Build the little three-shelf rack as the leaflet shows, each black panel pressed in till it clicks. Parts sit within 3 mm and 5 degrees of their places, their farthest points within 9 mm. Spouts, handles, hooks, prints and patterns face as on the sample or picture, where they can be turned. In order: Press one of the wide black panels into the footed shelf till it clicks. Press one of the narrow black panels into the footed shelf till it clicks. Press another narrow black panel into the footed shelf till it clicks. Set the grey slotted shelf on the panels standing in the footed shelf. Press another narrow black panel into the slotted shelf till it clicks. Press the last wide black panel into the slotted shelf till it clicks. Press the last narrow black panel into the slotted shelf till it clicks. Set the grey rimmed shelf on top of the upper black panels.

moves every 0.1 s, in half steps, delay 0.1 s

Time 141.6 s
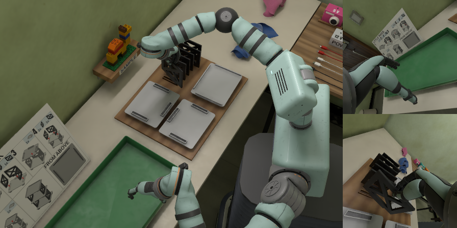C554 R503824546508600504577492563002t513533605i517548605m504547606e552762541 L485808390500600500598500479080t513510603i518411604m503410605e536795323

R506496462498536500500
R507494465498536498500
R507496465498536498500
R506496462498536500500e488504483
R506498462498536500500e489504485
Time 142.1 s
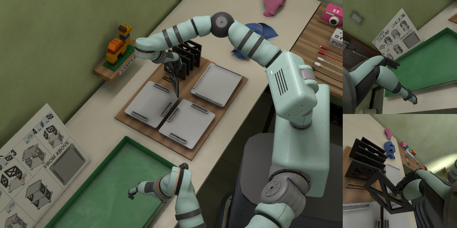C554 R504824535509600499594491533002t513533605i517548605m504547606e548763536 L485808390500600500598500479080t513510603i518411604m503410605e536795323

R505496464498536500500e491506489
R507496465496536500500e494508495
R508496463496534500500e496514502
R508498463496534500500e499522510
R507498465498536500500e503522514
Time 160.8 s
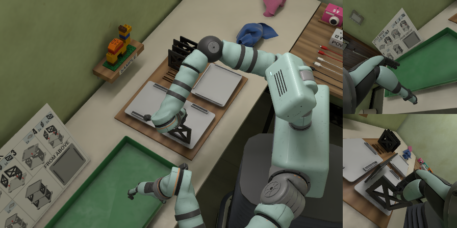C554 R510834477506600507554492583002t512533604i517547605m503548605e536761505 L485808389500600500598500479080t513510603i518411604m503410605e535795323

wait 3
Rt501511497i500493498m500497499
Rt500502500i500499500m500499500
R502498502t500499500i500501500m500501500
Rt500499500i500501500m500502500
Rt500498499i500502499m500502499
Ri500503500m500503500
Rt500497500i500503500m500502500
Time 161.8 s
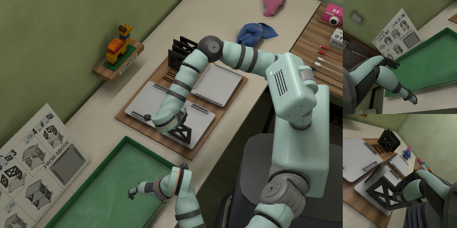C554 R510834477506600507555491583006t512530605i517549605m503550605e536761505 L485808390500600500598500479080t513510603i518411604m503410605e535795323

hold
R504496500t501498500
R504494502i501501500
R504484504
R501470506t500499500
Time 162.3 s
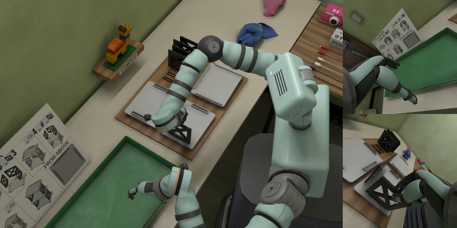C554 R510833477506600507555491583012t512527604i517552605m503552605e536761505 L485808390500600500598500479080t513510603i518411604m503410605e536795323

R500460516
R502460538
R504470565m500501500
R504484589502500500500
R505494601
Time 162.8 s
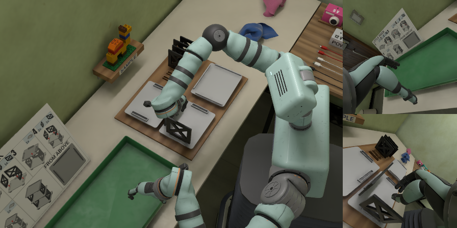C554 R510825488505600506555492583013t512527604i518552605m503552605e540754511 L485808389500600500598500479080t513510603i518411604m503410605e536795323

R506500607
R506500607
R506500607
R506500607e533504559
R504502607
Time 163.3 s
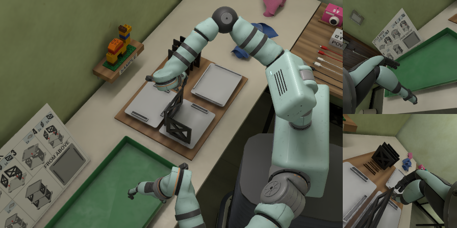C554 R510825518505600507555491583013t512527604i518552605m503552605e549750529 L485808390500600500598500479080t513510603i518411604m503410605e536795323

R504502607502498502500
R506500607
R506500605
R504500605
R504502603
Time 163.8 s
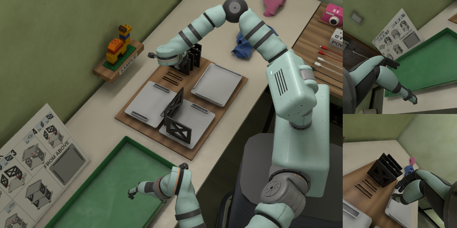C554 R511826547505600507554492584013t512527604i518552605m503552605e559751543 L485808390500600500598500479080t513510603i518411604m503410605e536795323

R505504597
R504510583
R501516558
R501520532
R501514512
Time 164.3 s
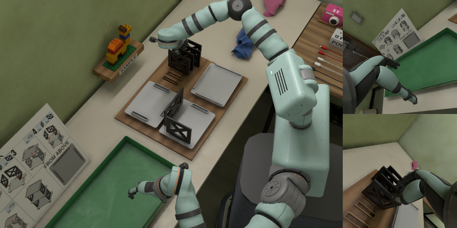C554 R512830569505600507554491584013t512527604i518552605m503552605e564755550 L485808390500600500598500479080t513510603i518411604m503410605e536795323

R502506502
hold
R502498500
R502498500
hold
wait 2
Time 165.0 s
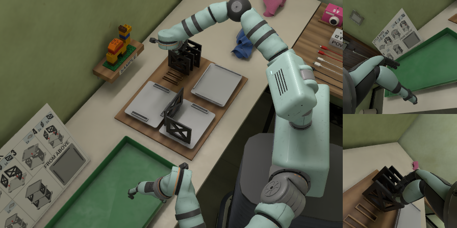C554 R511832570505600508554491584013t512527604i518552605m503552605e564757550 L485808390500600500598500479080t513510603i518411604m503410605e536795323

hold
R502498498
hold
R502498498
R502496498
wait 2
R502502500
R502508500
R502514500
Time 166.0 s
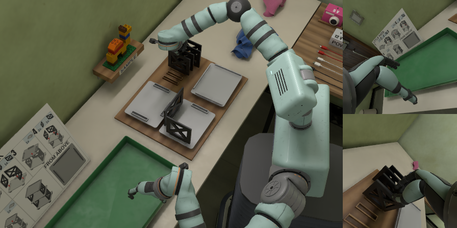C554 R511833570505600508554491584013t512527604i518552605m503552605e563757550 L485808390500600500598500479080t513510603i518411604m503410605e536795323

R502518500
R504516500
R504514502
R504510502500500502500
R502506500
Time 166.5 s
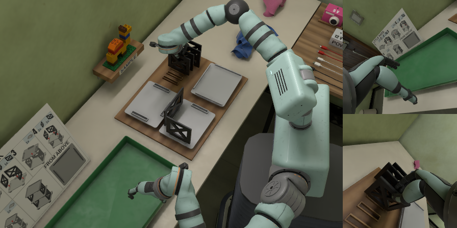C554 R512838570505600508554491584013t512527604i518552605m503552605e562760551 L485808390500600500598500479080t513510603i518411604m503410605e536795323

R502502500
hold
hold
Rt500502500i500497500m500498500
Rt500504500i500494500m500496500
Rm500496500
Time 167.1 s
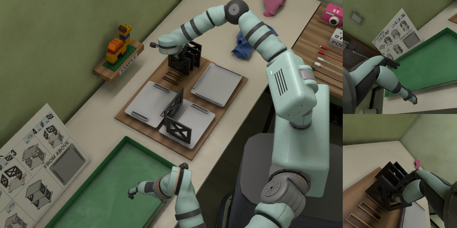C554 R511839570504600507554492584011t512527604i518551606m503552605e562760551 L485808390500600500598500479080t513510603i518411604m503410605e536795323

Rt500504500i500494499m500496500
Rt500504500i500494499m500495500
Rt500499500i500499500
Rt500501500i500499500m500499500
Rt501507498i500496498
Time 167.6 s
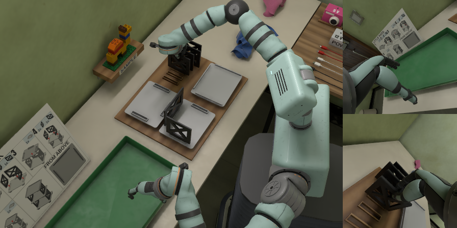C554 R511838570504600507554492584005t512528605i518546606m503546606e562760551 L485808390500600500598500479080t513510603i518411604m503410605e536795323

Rt501513496i499493497m500498499
Rt502515495i499490496m500496498
hold
R502494498
R502488498
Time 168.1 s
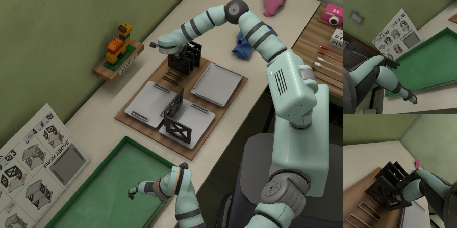C554 R511838570504600507554492584002t513531604i518545605m503546605e562760551 L485808390500600500598500479080t513510603i518411604m503410605e536795323

R504472498
R504456496
R507446487
R513444471498500498500
R521458446498500496500
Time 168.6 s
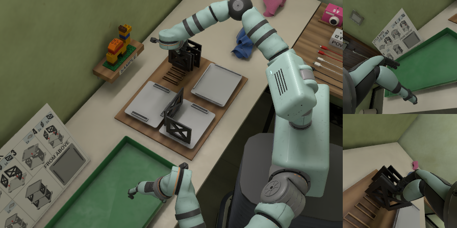C554 R512829568504600507554492584002t513531604i518545605m503546605e565755551 L485808390500600500598500479080t513510603i518411604m503410605e536795323

R527474424498500496500
R532486413498500496500
R535494407496500496500
R535496405496500496500
R535496403497500494500
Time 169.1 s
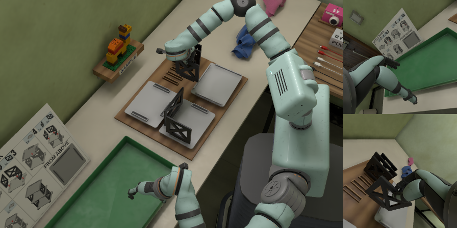C554 R520824546507600506553491584002t513531604i518545605m503546605e566748548 L485808390500600500598500479080t513510603i518411604m503410605e536795323

R535496403497500494500
R535496405496500496500
R532500413496502496500
R529506424496500496500t501514495m501495497
R521514448496500496500e475522490
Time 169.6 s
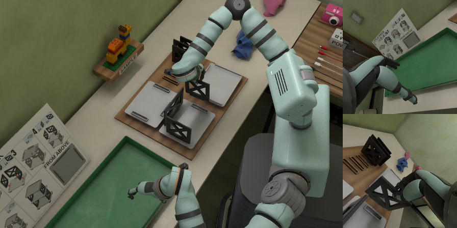C554 R529824521511599504552490585002t512531604i518545605m503546605e560747542 L485808390500600500598500479080t513510603i518411604m503410605e536795323

R513520471
R507516489
R502508498
R502504500
hold
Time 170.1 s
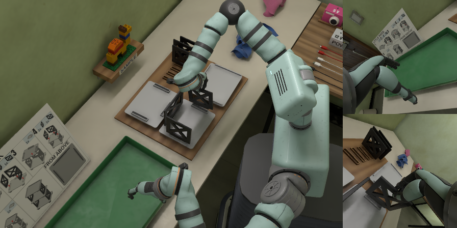C554 R531828515513599503552491585002t512531604i518545605m504546605e556751540 L485808390500600500598500479080t513510603i518411604m503410605e536795323

hold
hold
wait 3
R504498502
hold
hold
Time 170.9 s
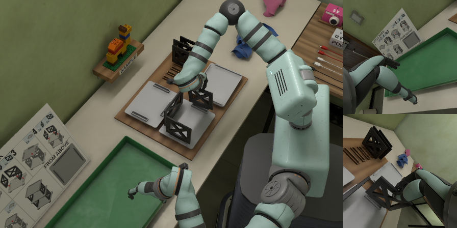C554 R531829515513599503552491585002t512531604i518545605m504546605e556751540 L485808390500600500598500479080t513510603i518411604m503410605e536795323

hold
R502498502500502502500
R502500502500502504500
R504500502500502504500
R504500502500502504500
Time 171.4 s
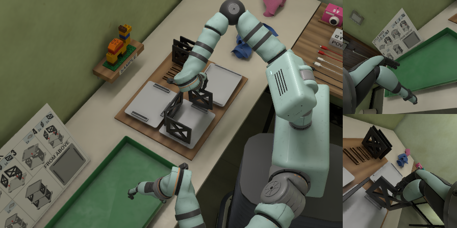C554 R531829515511599503553492584002t512531604i518545605m504546605e556752541 L485808390500600500598500479080t513510603i518411604m503410605e536795323

R504504502
R504508500502502502500
R502508500504500504500
R502504500503500506500
R506502499503500508500
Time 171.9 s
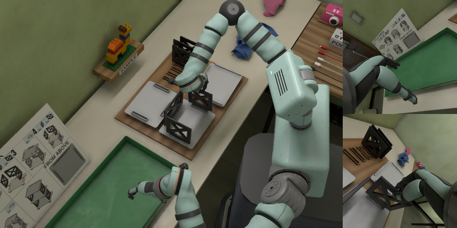C554 R531831515508600504554492584002t512531604i518545605m504546605e556753541 L485808390500600500598500479080t513510603i518411604m503410605e536795323

R510502497505500509500
R511502495503500506500
R511502495502500504500
R508502497502500502500t502514495m500496498
hold
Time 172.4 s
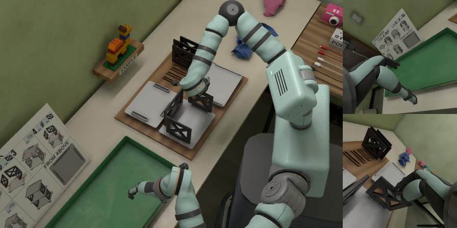C554 R533832514502600507555493583002t512531604i518545605m504546605e556754542 L485808390500600500598500479080t513510603i518411604m503410605e536795323

hold
R502496502
Rt502516494i499489496
R502504500t502517493i499488495m500495498
R502510500t502518493
R502510500
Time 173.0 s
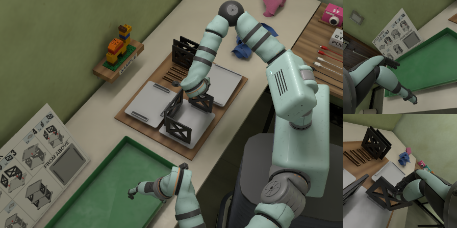C554 R533833514502600508555493583002t512531604i518545606m503546605e556754542 L485808390500600500598500479080t513510603i518411604m503410605e536795323

R502512502
R502512502
hold
R502504502
R502496502
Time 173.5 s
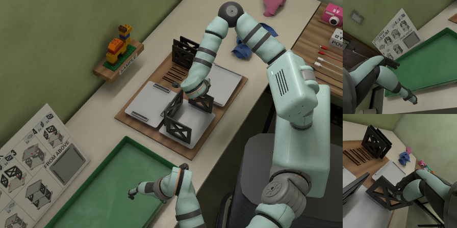C554 R533834514502600508555493583001t513532604i518545606m503546605e555755541 L485808389500600500598500479080t513510603i518411604m503410605e536795323

R502496502
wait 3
Rt502513495i499491496m501496498
Rt501505499i499497499m500499500
Rt500499500i500501500m500501500
Rt500499500i500501500m500501500
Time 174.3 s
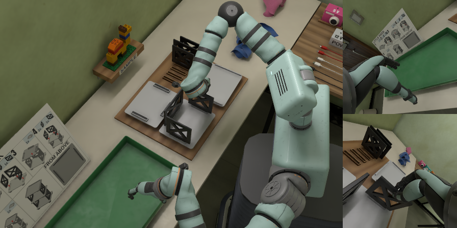C554 R533834514502600508555493583004t512530605i518546606m503547605e555755542 L485808390500600500598500479080t513510603i518411604m503410605e536795323

Rt500499500i500502500m500502500
Rt500498500i500502500m500503500
Rt500495500i500507500m500506500
Rt500489500i500512500m500510500
Ri500512500m500510500
hold
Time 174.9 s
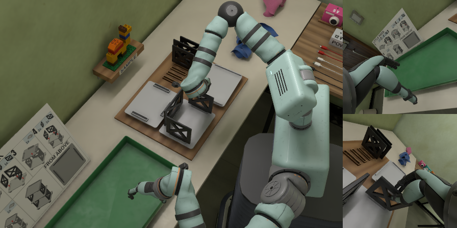C554 R533834514502600508555493583021t512522605i518556606m503556605e555755542 L485808390500600500598500479080t513510603i518411604m503410605e536795323

Ri499503500
Rt501499500
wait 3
R502494500
R502488500
R500474502
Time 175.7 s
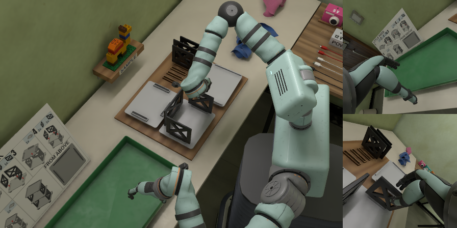C554 R533833514502600508555493583030t513518605i517561606m503560605e556754541 L485808390500600500598500479080t513510603i518411604m503410605e536795323

R496462504498500502500
R480456516491500505500
R465458531485498509500
R449468549479498514500
R436480560472496517500
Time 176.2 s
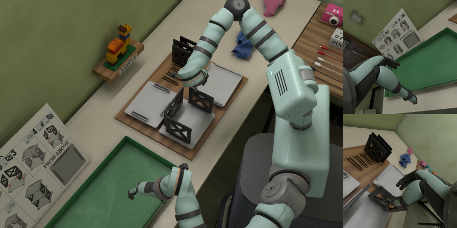C554 R528824517498600501555500584030t513518605i517561606m503560605e562749544 L485808389500600500598500479080t513510603i518411604m503410605e536795323

R430486566470496517500
R427488567470496517500
R428492565470496519500
R434496562472498517500
R445512551478498516500
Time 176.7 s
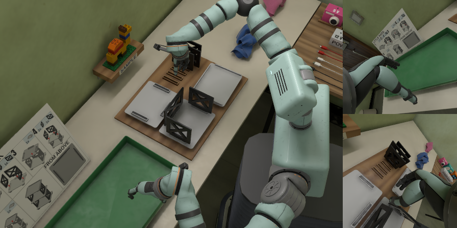C554 R508821534484595473550532581030t513518605i517561606m503560605e570753554 L485808390500600500598500479080t513510603i518411604m503410605e536795323

R460534538483498512500
R478558522489498507500
R491576507
R500586500
R502586498
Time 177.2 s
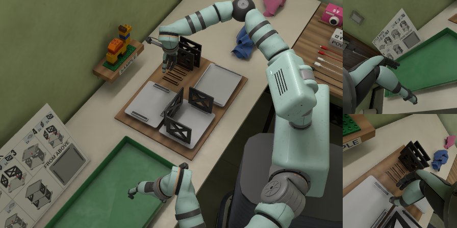C554 R498833543477589460545546576030t513518605i517561606m503561605e568763556 L485808390500600500598500479080t513510603i518411604m503410605e536795323

R502580498
R502566500
R504544500
R504522500
R502506498
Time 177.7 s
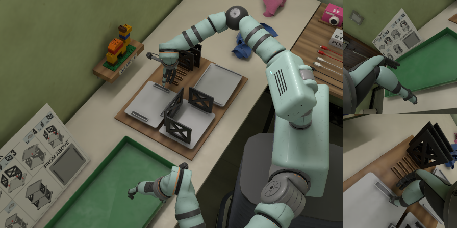C554 R498853543477589460545546576030t513518605i517561606m503561605e565773556 L485808390500600500598500479080t513510603i518411604m503410605e536795323

R502500498
R502498500
hold
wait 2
R500502496
R499506494
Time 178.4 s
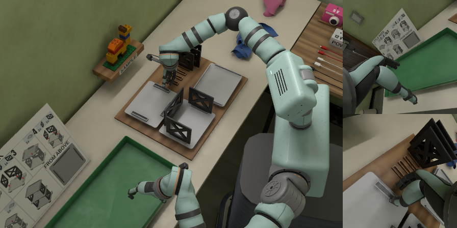C554 R498854543476589460545547576030t513518605i517561606m503561605e564774556 L485808390500600500598500479080t513510603i518411604m503410605e536795323

R497510494
R497514492
R497514492
R499512492
R499510494
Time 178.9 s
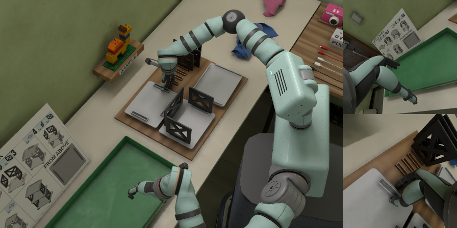C554 R496858540477589460545546576030t513518605i517561606m503561605e562776555 L485808390500600500598500479080t513510603i518411604m503410605e536795323

R500506496
hold
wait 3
Rt500504500i500496500m501497500
Rt500506500i500493500m501495500
Rt500506500m500495500
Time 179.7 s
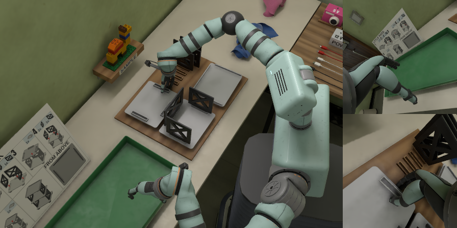C554 R496860540476589460545546576029t513518605i517560606m503560605e561777555 L485808390500600500598500479080t513510603i518411604m503410605e536795323

Rt500505500i500493500m500495500
Rt500502500i500493500m500495500
Rt500499500i500498500m500495500
Rt500506498i500495498m500499499
Rt501515496i500491497m500498499
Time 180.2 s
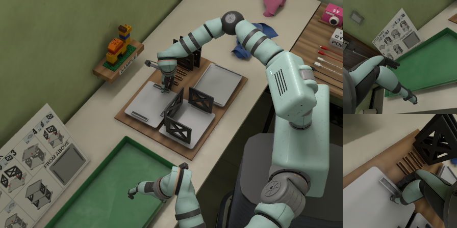C554 R496860540476589460545546576019t513521605i518553607m504553606e561777555 L485808390500600500598500479080t513510603i518411604m503410605e536795323

Rt502521493i499488495m500496497
Rt502521493i499487495m500495498
R502496500i499486495m500495498
Rt502519494
R502494500
R502488500
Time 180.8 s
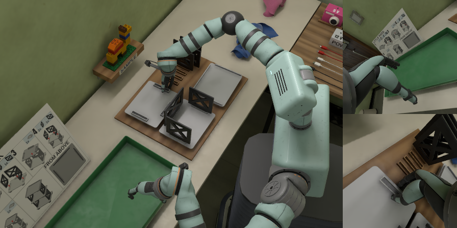C554 R496860540476588460545547576015t513525604i517552606m503553605e561777555 L485808390500600500598500479080t513510603i518411604m503410605e536795323

R502482500
R500476502
R497472506
R491464509
R485458511
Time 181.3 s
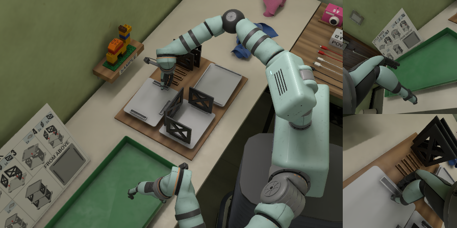C554 R495855540477589460545546576015t513524605i517551606m503552605e562775554 L485808390500600500598500479080t513510603i518411604m503410605e536795323

R485450511
R487438509
R491428507
R496422504
R500420502
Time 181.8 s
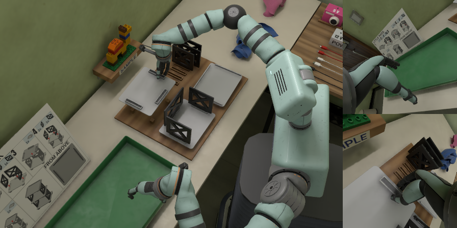C554 R491839543477589460545546576015t513524604i517551606m503552605e562769553 L485808390500600500598500479080t513510603i518411604m503410605e536795323

R502422500
R502434498
R502448500
R502466500
R502482500
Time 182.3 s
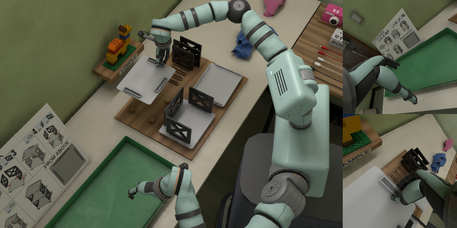C554 R491822543476589460545546576015t513524604i517551606m503552605e564760552 L485808390500600500598500479080t513510603i518411604m503410605e536795323

R502490500
hold
hold
R502496498498500502500
hold
hold
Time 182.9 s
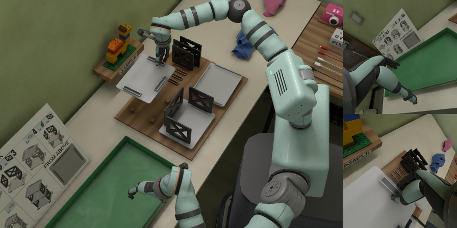C554 R491821543476589460545546576015t513524604i517551606m503552605e564759552 L485808390500600500598500479080t513510603i518411604m503410605e536795323

R504496498500504502500
R508496497500508502500
R513496493498514500500
R515496489498522500500
R520496484498528502500
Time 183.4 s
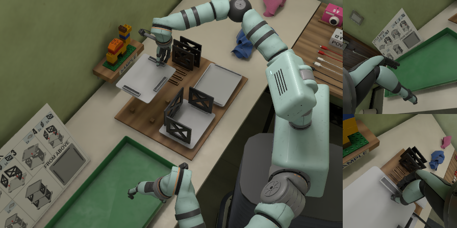C554 R492821542474588461550547573015t513524604i517551606m503552605e565759552 L485808390500600500598500479080t513510603i518411604m503410605e536795323

R522496480498534502500
R522498478498536500500
R520498476498538500500
R519498474498538500500
R519498472500538500500
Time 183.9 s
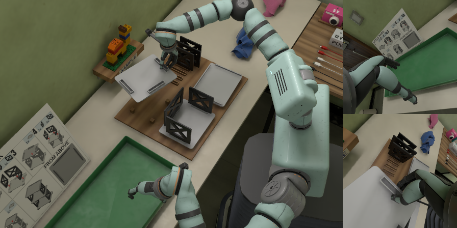C554 R496821537462588471570548553015t513524604i517551606m503552605e567759554 L485808390500600500598500479080t513510603i518411604m503410605e536795323

R517498471500538502500
R517496469498538502500
R515496469498536502500e491498493
R513498467498536502500
R511498465498538500500
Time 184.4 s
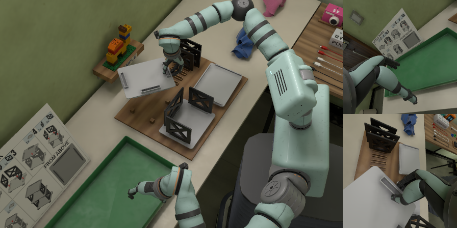C554 R500821529454588487584548525015t513524604i517551606m503552605e567759554 L485808390500600500598500479080t513510603i518411604m503410605e536795323

R511498465500538500500
R509498465500538502500
R508498463500538502500
R508498463500538502500
R508498463498536502500
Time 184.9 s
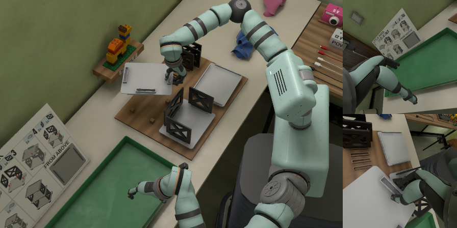C554 R502822520452588504587548492015t513524604i517551606m503552605e564760552 L485808390500600500598500479080t513510603i518411604m503410605e536795323

R506498462498536502500
R504498462500538502500
R504498462500538502500
R504498462500538502500
R504498462500538502500
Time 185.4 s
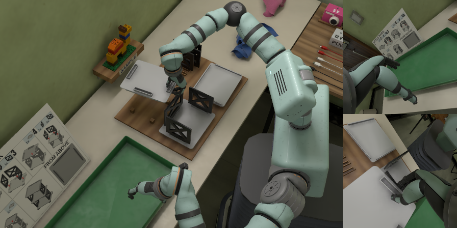C554 R503822510456587521578549462015t513524604i517551606m503552605e560762550 L485808390500600500598500479080t513510603i518411604m503410605e536795323

R503498464500538502500
R503500464500536500500
R501498464500536500500
R501498466502538502500
R501498468502538502500
